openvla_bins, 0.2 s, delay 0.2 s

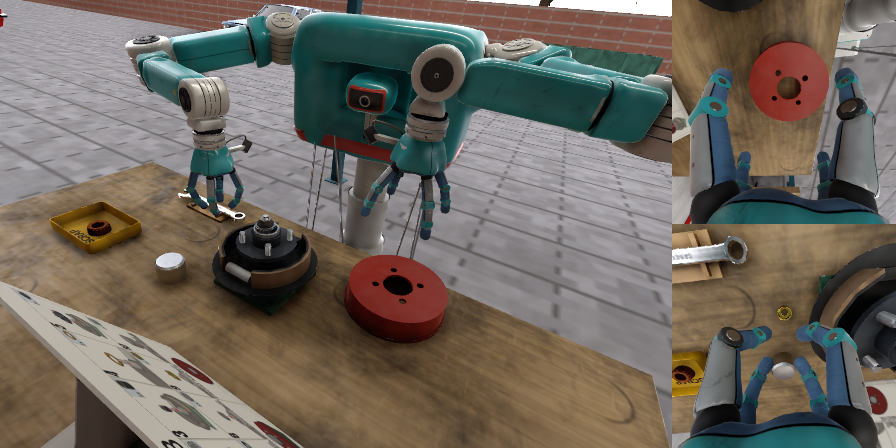R -251 -44 720, -7 85 52, 13 52 -84, 41, tips 0 -27 123, 27 0 123, 0 27 123, -27 0 123. L 119 -26 573, -10 84 53, -22 -54 81, 126, tips 0 73 123, 72 0 123, 0 -72 123, -73 0 123. Base. Camera 488, 9 -85 -53

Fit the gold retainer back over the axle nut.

126 146 139 128 128 128 82 128 128 128 128 128 128 128 128 128 128 128 128 128 128 128 128 128 128 255 128 128 128 128 128 128 128 128 128 128 128 128 128 128 128
